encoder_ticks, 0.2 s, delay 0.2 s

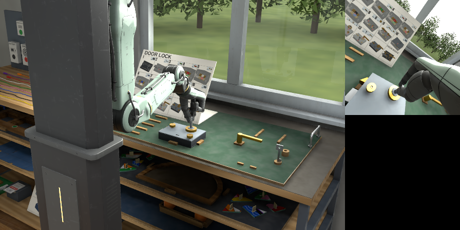R joints -5 -6 109 -9 -61 13, 557 34 101, 10 -1 -100, 99 -11 10, 0, tips 19 45 148, 22 66 150, 8 54 76, -13 52 68. Torso joints 824. Base. Camera -800 -758 735, 78 51 -37, 55 -83 1
1988,1974,3291,1946,1353,2197,0,19,45,148,22,66,150,8,54,76,-13,52,68,824,0,0,2048

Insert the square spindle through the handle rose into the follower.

1988,1972,3268,1944,1379,2201,0,23,63,141,25,47,143,8,54,76,-13,52,68,824,0,0,2048
